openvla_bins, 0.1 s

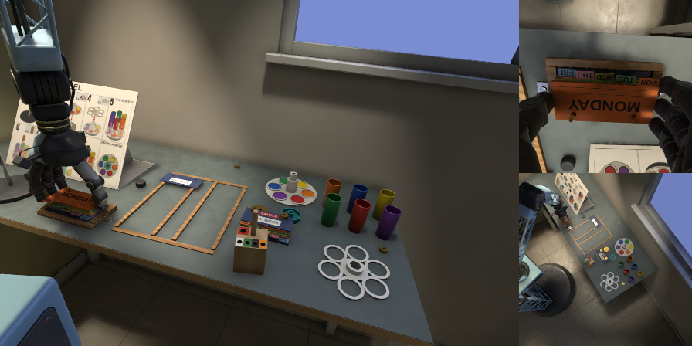R -471 55 678, -10 86 49, -96 -21 18, 126, tips 0 -77 177, 30 73 178, 0 73 178, -30 73 178. Camera 1268, 9 -87 -48

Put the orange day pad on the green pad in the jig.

128 128 128 128 128 128 223 128 125 128 128 130 128 128 131 128 128 131 128
